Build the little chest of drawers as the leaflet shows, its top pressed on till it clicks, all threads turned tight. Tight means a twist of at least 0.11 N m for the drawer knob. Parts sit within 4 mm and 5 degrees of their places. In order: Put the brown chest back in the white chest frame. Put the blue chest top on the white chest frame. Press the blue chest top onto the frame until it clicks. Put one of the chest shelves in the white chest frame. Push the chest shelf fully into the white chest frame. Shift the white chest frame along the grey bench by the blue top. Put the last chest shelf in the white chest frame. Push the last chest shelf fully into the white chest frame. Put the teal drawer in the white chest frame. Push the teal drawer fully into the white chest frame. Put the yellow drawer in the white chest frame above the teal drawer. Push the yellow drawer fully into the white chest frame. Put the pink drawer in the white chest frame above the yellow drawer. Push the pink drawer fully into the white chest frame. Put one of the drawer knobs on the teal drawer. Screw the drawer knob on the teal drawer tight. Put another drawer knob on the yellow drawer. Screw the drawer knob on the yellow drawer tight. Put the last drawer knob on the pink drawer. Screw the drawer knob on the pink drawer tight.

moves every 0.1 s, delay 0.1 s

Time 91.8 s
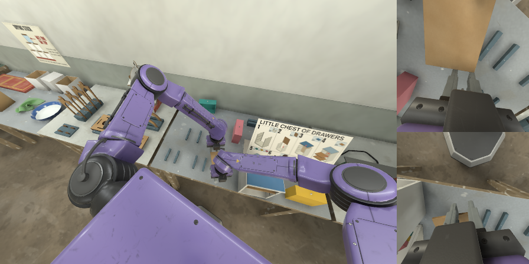C555 R527676302500600498400500491024e588576267 L522675343500600502400500491024e461563342

B496500500
R500498505 B484500500
L500500494 B470500500
B463500500
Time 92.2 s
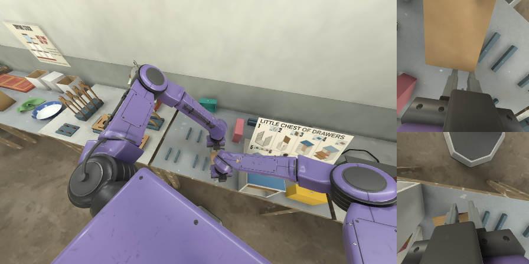C555 R526676301500600498400500491024e588576267 L522676342499600501400499491024e461562342

B469500501
hold
hold
hold
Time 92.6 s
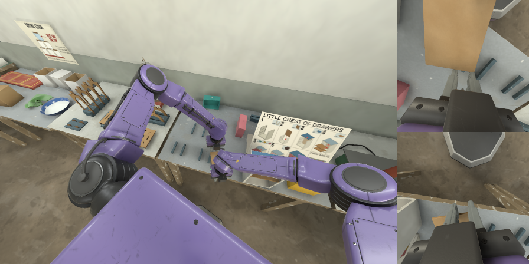C554 R527675303501600499400501492024e590577270 L523674344500600503400500492024e463563345

hold
hold
hold
hold
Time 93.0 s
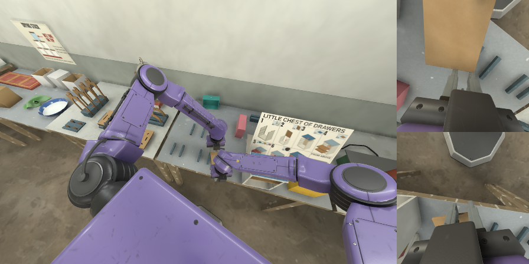C555 R527676302500600498400500491024e588576267 L522675342500600502400500491024e461563342

hold
hold
hold
hold
